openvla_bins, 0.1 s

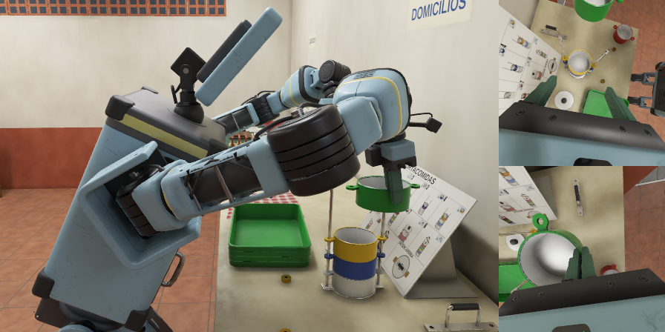R 293 61 793, 21 94 27, 12 25 -96, 4. L 256 -67 1078, 4 95 -30, -100 2 -7, 90. Base. Camera 580, 0 -97 -25

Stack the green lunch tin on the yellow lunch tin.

127 124 136 128 128 128 0 128 128 128 128 128 128 209 128 128 128
